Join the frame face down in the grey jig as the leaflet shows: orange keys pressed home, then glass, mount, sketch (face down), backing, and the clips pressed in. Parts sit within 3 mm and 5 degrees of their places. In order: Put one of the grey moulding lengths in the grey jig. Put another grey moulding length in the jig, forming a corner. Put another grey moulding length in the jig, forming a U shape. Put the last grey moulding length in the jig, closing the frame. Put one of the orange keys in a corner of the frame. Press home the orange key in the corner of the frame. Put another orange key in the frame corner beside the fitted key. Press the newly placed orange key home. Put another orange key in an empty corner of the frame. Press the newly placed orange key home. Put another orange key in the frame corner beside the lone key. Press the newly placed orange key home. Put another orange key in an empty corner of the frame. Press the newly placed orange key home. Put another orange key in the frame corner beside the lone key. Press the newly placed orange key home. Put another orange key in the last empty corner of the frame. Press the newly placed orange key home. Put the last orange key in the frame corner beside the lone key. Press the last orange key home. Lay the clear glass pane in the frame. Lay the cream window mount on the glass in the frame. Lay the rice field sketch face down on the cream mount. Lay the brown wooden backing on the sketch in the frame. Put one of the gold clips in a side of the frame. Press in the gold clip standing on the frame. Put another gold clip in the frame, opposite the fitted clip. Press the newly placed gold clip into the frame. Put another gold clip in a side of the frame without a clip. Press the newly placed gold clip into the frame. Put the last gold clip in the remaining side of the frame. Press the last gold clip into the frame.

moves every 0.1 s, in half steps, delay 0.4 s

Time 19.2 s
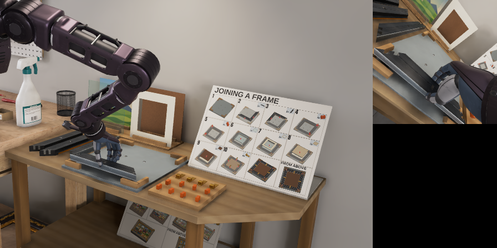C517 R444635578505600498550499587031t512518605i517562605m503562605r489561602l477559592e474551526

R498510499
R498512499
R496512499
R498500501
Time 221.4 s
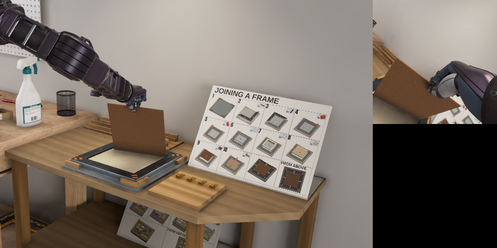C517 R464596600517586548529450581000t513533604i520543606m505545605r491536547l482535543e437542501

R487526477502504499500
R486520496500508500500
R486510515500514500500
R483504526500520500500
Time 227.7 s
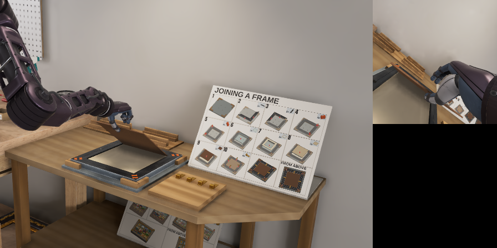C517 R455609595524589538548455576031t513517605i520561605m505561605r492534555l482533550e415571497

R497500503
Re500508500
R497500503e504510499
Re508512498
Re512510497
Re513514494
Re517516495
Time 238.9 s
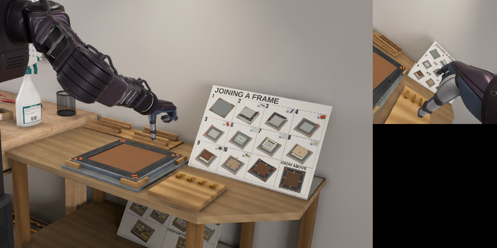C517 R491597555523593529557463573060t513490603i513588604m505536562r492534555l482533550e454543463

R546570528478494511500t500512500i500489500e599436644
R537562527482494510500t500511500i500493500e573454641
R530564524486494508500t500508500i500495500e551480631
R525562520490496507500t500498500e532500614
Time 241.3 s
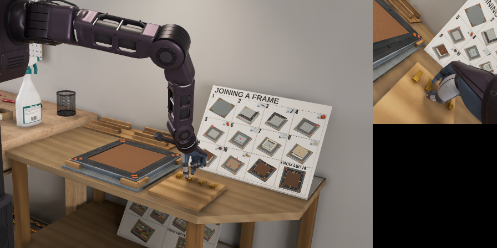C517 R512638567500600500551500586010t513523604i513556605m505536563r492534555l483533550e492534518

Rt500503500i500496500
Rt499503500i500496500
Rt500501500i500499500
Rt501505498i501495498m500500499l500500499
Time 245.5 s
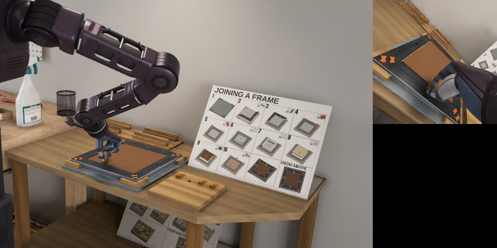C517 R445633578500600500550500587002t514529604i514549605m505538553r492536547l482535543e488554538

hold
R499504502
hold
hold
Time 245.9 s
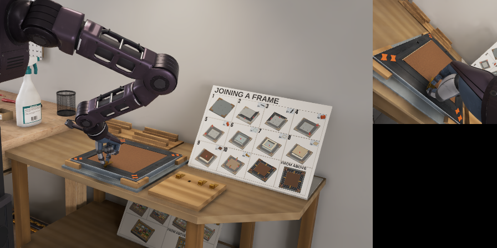C517 R445635578500600500550500587001t514529604i514549605m505538553r492536547l482535543e487555538

R498500501
Rt501508498i501493498
Rt500503499i500498499
R498498501t500499500i500501500
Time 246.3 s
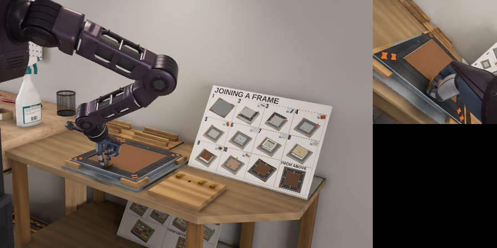C517 R445636578500600500550500587002t514529604i514549605m505538553r492536547l482535543e487556539

R498496501t500497500i500503500
R498492501t500495500i500505500
R493482492t500493500i499508500m500498503r500500503l500499503
R490476482m500498504r500499503
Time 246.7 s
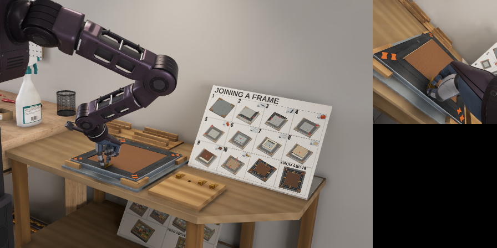C517 R445636578500600500550500587002t513528604i514549605m505538553r492536547l482535543e487556539

R487484477m500499507r500498506l500498505
R487498477r500500503l500500503
R490512486m500501505r500500503l500500502
R494520495m500500502l500500501e493516492
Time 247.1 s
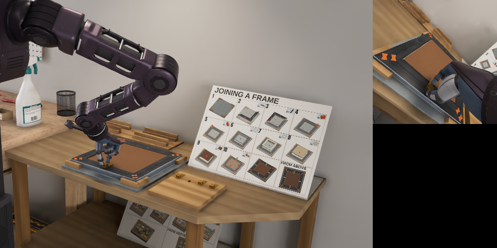C517 R444635578500600500550500587010t513523604i513554605m505537553r492536547l482535543e487555538

R498524499m500500502r500500502l500500501
R499524498
R499524498i500501501m500501501r500499502l501499502
R497520497
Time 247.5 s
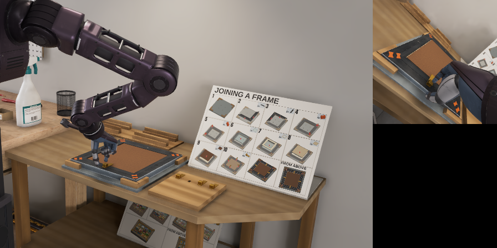C517 R443633573500600500550500587015t513520604i513559605m505536560r492535553l482534548e487556536

R497504497
R497488497i500502502
R500486500
R498488501
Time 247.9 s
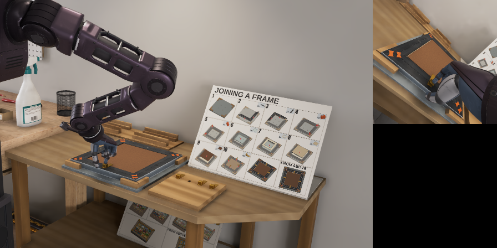C517 R443635574500600503550498586014t513520604i513557604m506536562r492534555l482533549e487557535

hold
Ri500499499
hold
R524498497500512500500
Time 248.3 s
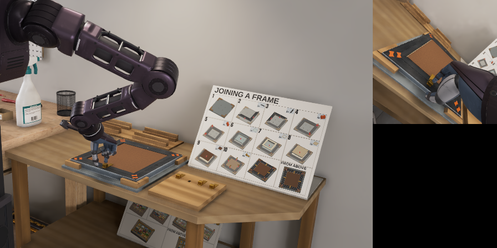C517 R443633573500600501550500587016t513520604i512559606m506537562r492534556l482532550e487556534

R567498488499536498500
R604498479499556498500
R618498477500564500500
R620498477500564500500e514452463
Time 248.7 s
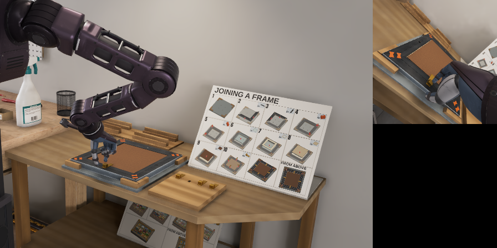C517 R442633573500600500550500587015t513520604i513558605m506537563r492534556l482532550e487556534

R621498479500564500500e512454469
R621496479499564498500e509458474
R619496479499564498500
R618496477499564498500
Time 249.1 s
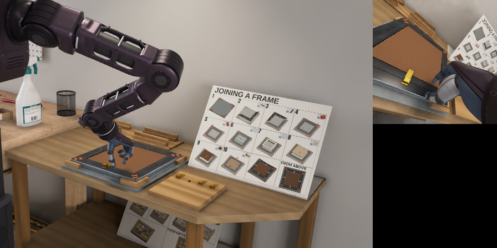C517 R460632570500600500574500567015t513520604i513558605m506537563r492534556l482532550e490549527

R620498477499566498500
R618496477500564500500
R619496479500564500500
R619496479499564498500
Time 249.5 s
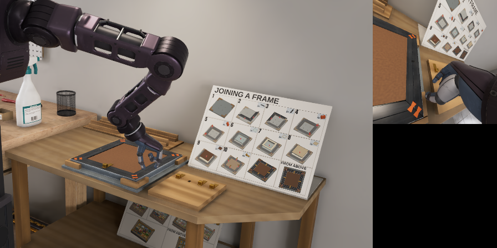C517 R484632566500600500596500529015t513520604i513558605m506537563r492534556l482532550e492541521

R621498479498564499500
R599506483499554498500
R564520489499536498500
R529524493499516498500
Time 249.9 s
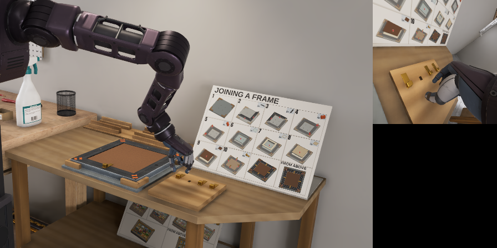C517 R508632561499600500599501485015t513520604i513558605m506537563r492534556l482532550e492538519

hold
hold
R498500501500500500500
R498500501
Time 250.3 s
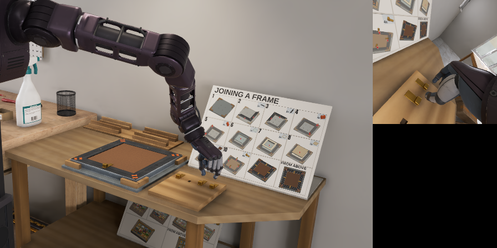C517 R528633558500600500587500451015t513520604i513558605m506537563r492534556l482532550e492541524

hold
hold
hold
R498510501t500504500i500496500
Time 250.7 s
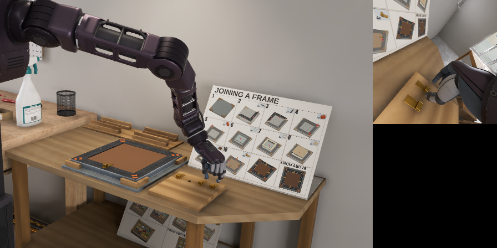C517 R529635557500600500586500449015t513520604i513558605m506537563r492534556l482532550e492542525

R498520501
R498524501i500496500
R498520501t499503500i500496500
R498512501t499503500i500496500
Rt500503500i501496500
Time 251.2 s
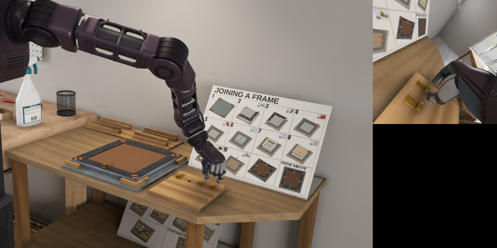C517 R529636557500600500586500449014t513520604i513558605m506537563r492534556l482532550e492543526

Rt500503500i500496500
Rt500503500i500496500
Rt500499500i500499500
Rt500504499i501495498m500500499r500500499l500501499
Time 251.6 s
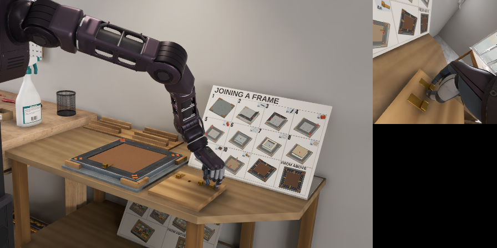C517 R529640557500600500586500449007t513525604i513552605m506537563r492534556l482532550e491546528

Rt501509497i502491496m500500497r500500498l500500498
Rt501512497i502489496r500500497
Rm500500497l501500498
Rt501511497m500500497r500500498l501501498
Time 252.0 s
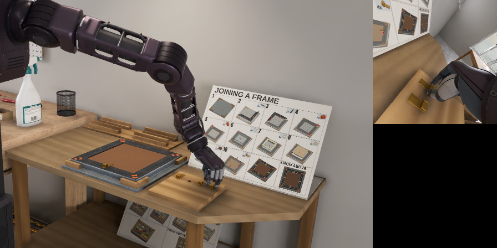C517 R529640557500600500586500449005t513526604i513551606m506537563r492534556l482532550e491546528

Rr500500498
R498480501m500500497r500500498l500500498
R498448501r500500498l500500498
R488434510500488500500
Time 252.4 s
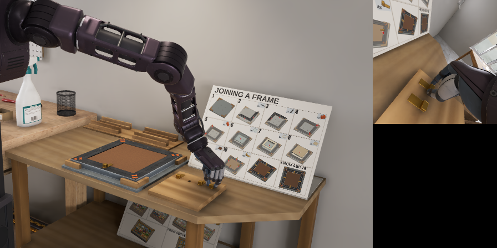C517 R529640557500600500586500449003t513528604i514550605m506537560r492534553l482533548e491546528

R474446526500464500500m500500498r500500498l500500498
R461472545500440500500
R453488560500424500500
R449498567500418500500m500501498r499501499l500501499
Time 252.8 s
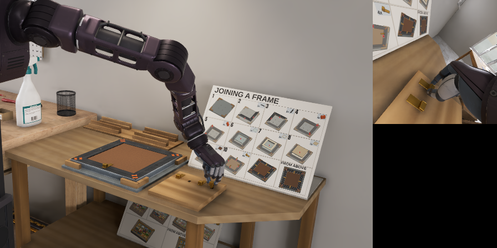C517 R529636558500600500586500449003t513528604i514550605m506537556r492534551l483533546e492543526

R447500568500416500500e501496502
R447500566500414500500e501496504
R445500568500412500500
R445500568501412502500r500501499l500501499
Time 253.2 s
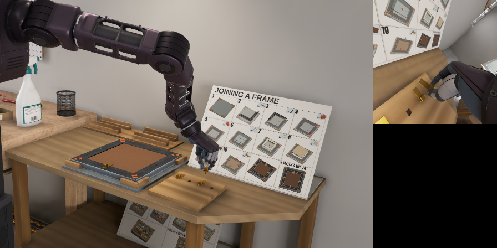C517 R523629565500600500598500481003t513528604i514550605m506537554r492533549l482533544e492538521

R447500566501414502500
R447500566501414502500
R447500568502414501500
R447500568502414501500
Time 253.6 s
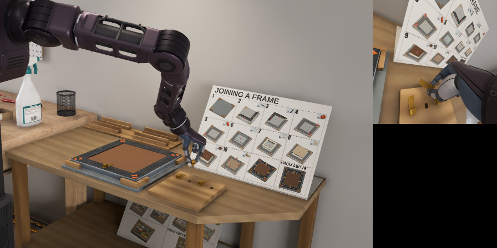C517 R513629578501600499592500538003t513528604i514550605m506538553r491534548l482534543e492538521

R447500568501414502500e501498554
R450500563501420502500
R456498557502430499500
R463498551502438499500
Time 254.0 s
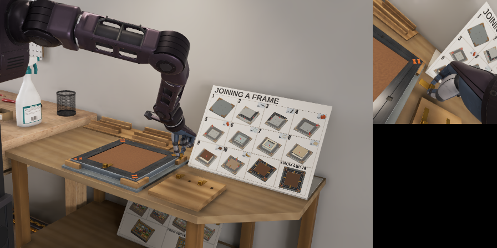C517 R503629591500600499556501583003t513528604i514550605m506538553r492535547l482535542e492539524

R470494546501444498500e487466596
R473494541499448498500e484482574
R468500532498450501500e484500557
R468500534498450501500e480506560
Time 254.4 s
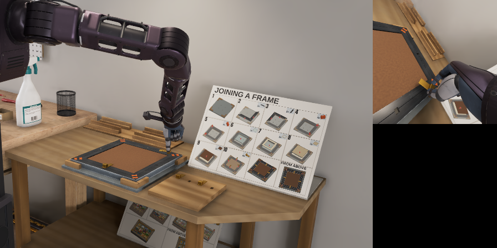C517 R493630604499600500505500600003t513528604i514550605m506538553r492535547l482535542e492536536

R461500545500440500500e474516562
R452500558500426500500e466534568
R448502563500420500500e458552569
R451506560500424500500e448562570
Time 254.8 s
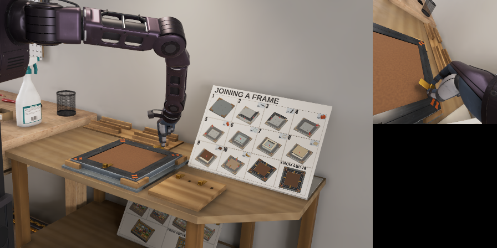C517 R487629612500600500468500595003t513528604i514550605m506538553r492535547l482535542e490532552

R466516539500446500500e453560552
R480524518500472500500e465552529
R490518503e484534511
Re496514501
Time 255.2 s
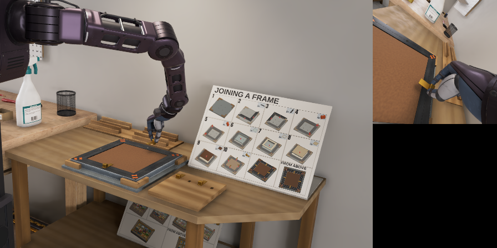C517 R479629623500600500429500570003t513528604i514550605m506538553r492535547l482535542e483538565

hold
hold
hold
Rt502510496r500501500
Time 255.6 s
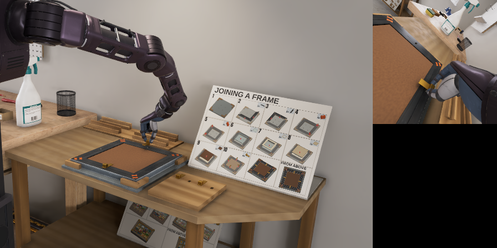C517 R475633628500600500413500550003t513528604i514550605m506538553r492535547l482535542e476548572

R499498498499498498500
hold
hold
hold
hold
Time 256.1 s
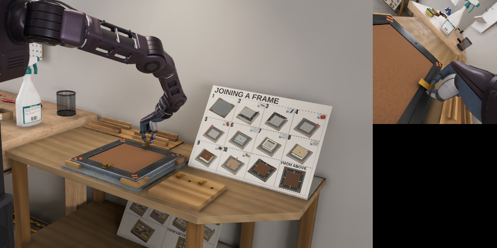C517 R474633628500600500414500550003t513528604i514550605m506538553r492535547l482535542e476548572

R497502497500502500500
R499506496
R499510496
R498510499
R495510497
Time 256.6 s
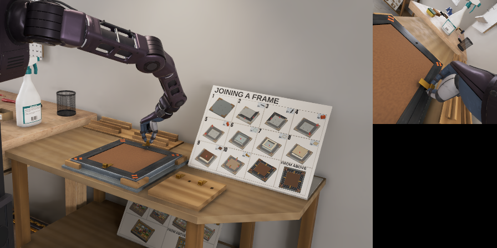C517 R475633628500600500413500550003t513528604i514550605m506538553r492536547l482535542e476548572

R498508499
R498504499
hold
hold
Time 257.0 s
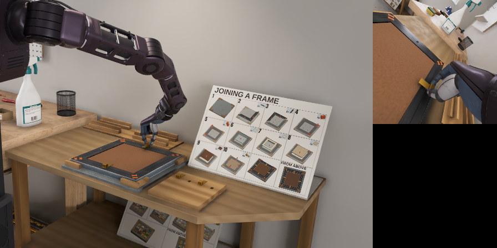C517 R475635628500600500414500550003t513528603i514550605m506538553r492536547l482535542e475549572

R498496499t501508498i501491497
Rt500503499i500497499
R498494499t500499500i500501500
R499492498t500497500i500503500
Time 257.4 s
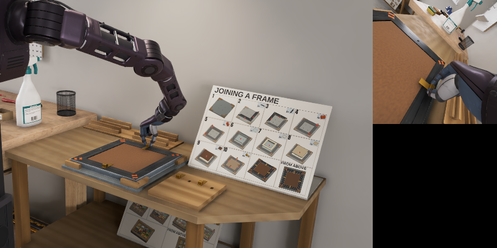C517 R475636628500600499414500550003t513528603i514550605m506538553r492536547l482535542e475551573

R507482496t500495500i500505500
R516474491t500494500i500507500m500500503r500499503l500500502
R521480487m500499506l500499503
R519494488t500498501m500500505r500497504l501498505
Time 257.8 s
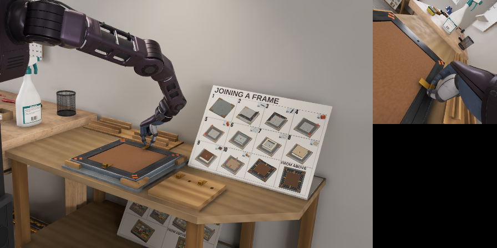C517 R475636628500600500414500550005t513527604i513551605m506538553r492536547l482535542e475550572

R510510493m500500505r500499504l500499503
R503520497i499500500m500499504r500500504l501498503
R498524499l500499502
R498524499m499499502r500500502l500499502
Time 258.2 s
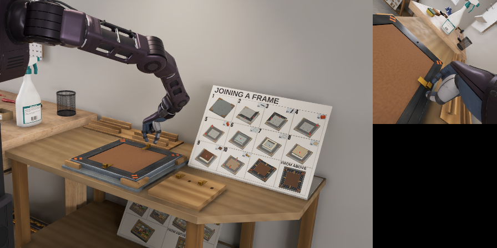C517 R478632627500600500414500550014t513521604i513557605m506538556r492535549l482535544e477547571

Rl500500501
R501518498499500498500i500503502r500500501l500500501
R503502497i500504502
R503486497i499505502
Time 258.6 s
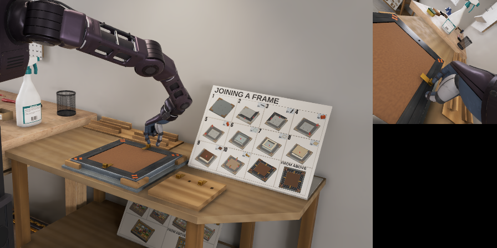C517 R479634626500600500414500550014t513520605i513557605m506537561r492534554l482532548e475551572

R499484498i499504501
Ri500501500
Ri500499500
Ri500498499
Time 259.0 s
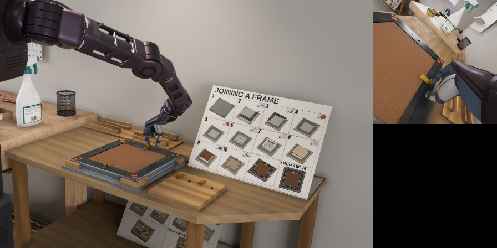C517 R479634626499600501414499551013t513520605i513557605m505536562r492534555l482532550e475551571

Rt500499500
R508498479
R526496440
R541494406
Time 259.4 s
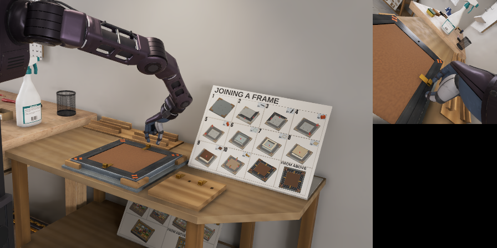C517 R479633626500600500414500551015t513521605i513560606m505536562r492534555l482532550e477548570

R545494393
R543496393
R543496393
R544496395498502501500
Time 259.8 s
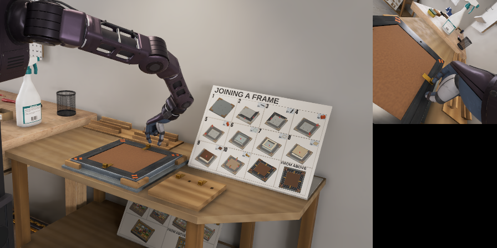C517 R482633622500600500414500550015t513520605i513558605m505536562r492534555l482532550e480547567

R544496395
R544496395
R542498396
R535506414
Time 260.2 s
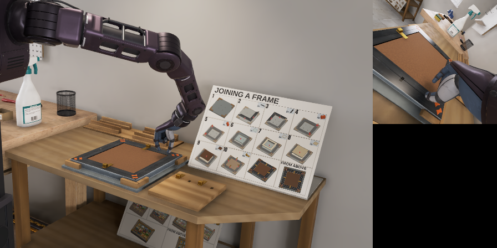C517 R491632601500600501414500551015t513520605i513558605m505536562r492534555l482532550e489542550

R521520446
R510522476
R500514494
hold
